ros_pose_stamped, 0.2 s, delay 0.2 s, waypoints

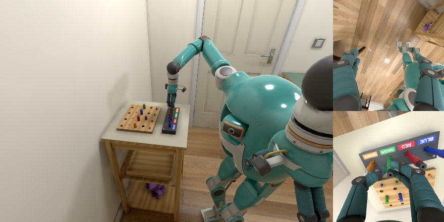R 292 -388 958, 1 0 -100, 59 81 0, 6, tips 0 -11 145, 12 11 146, -12 12 146. L 318 371 1203, 0 0 -100, 0 -100 0, 126, tips 0 75 145, 12 -74 147, -12 -74 147. Base. Camera 562 499 1525, -21 -81 -55, -97 26 -1
right_pose: {position: {x: 0.2923, y: -0.3885, z: 0.9578}, orientation: {x: 0.309, y: 0.951, z: 0.001, w: 0.004}}
right_gripper: {position: 0.0058}
right_thumb: {thumb_x: 0.0000, thumb_y: -0.0111, thumb_z: 0.1452}
right_index: {index_x: 0.0115, index_y: 0.0112, index_z: 0.1464}
right_middle: {middle_x: -0.0115, middle_y: 0.0124, middle_z: 0.1463}
left_pose: {position: {x: 0.3176, y: 0.3708, z: 1.2027}, orientation: {x: 1.000, y: 0.000, z: 0.000, w: 0.001}}
left_gripper: {position: 0.1261}
left_thumb: {thumb_x: 0.0000, thumb_y: 0.0751, thumb_z: 0.1454}
left_index: {index_x: 0.0115, index_y: -0.0740, index_z: 0.1466}
left_middle: {middle_x: -0.0115, middle_y: -0.0740, middle_z: 0.1466}
base: {forward: 0.0000, left: 0.0000, turn_left: 0.000}

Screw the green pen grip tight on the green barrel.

right_pose: {position: {x: 0.2923, y: -0.3885, z: 0.9578}, orientation: {x: 0.297, y: 0.955, z: 0.001, w: 0.005}}
right_gripper: {position: 0.0054}
right_thumb: {thumb_x: 0.0000, thumb_y: -0.0122, thumb_z: 0.1452}
right_index: {index_x: 0.0115, index_y: 0.0123, index_z: 0.1463}
right_middle: {middle_x: -0.0115, middle_y: 0.0134, middle_z: 0.1463}
left_pose: {position: {x: 0.3184, y: 0.3702, z: 1.2029}, orientation: {x: 1.000, y: 0.000, z: 0.000, w: 0.001}}
base: {forward: 0.0002, left: -0.0001, turn_left: 0.000}
